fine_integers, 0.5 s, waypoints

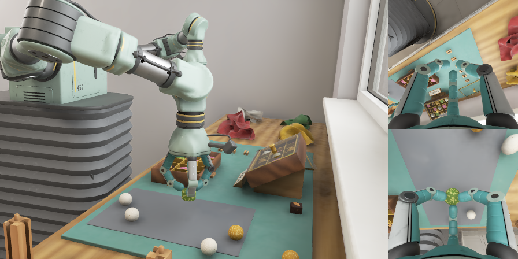R 505 -283 74, 0 1 -100, -62 -79 -1, 24, tips 0 -22 133, 16 9 132, -16 9 132. L 362 346 230, 1 0 -100, 8 100 0, 15, tips 0 15 147, 14 -8 147, -13 -8 147. Base. Camera 676 -999 384, -22 95 -22, 97 23 4
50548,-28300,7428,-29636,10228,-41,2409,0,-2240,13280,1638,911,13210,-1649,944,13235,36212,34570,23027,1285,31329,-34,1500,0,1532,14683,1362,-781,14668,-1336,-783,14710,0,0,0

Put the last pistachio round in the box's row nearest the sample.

48857,-14552,8409,-29823,9802,-48,907,0,-2041,13161,1405,807,13099,-1384,800,13115,36245,34640,22987,1283,31331,-40,1517,0,1612,14682,1283,-724,14672,-1261,-728,14715,2,14,2
